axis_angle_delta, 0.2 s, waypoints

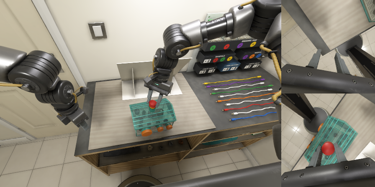R 451 -121 1017, -26 22 -94, 65 76 0, 36. L 401 201 994, 0 0 -100, -71 -70 -1, 42. Base. Head -9 49. Camera 128 -12 1464, 65 -10 -75, -15 -99 0

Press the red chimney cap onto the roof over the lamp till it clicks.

right position: -0.1 0.1 -0.2; rotation: -0.58 -0.81 0.00 1.1; gripper: 0.0
left position: 0.0 0.0 0.0
base: 0.0 0.0 0.0
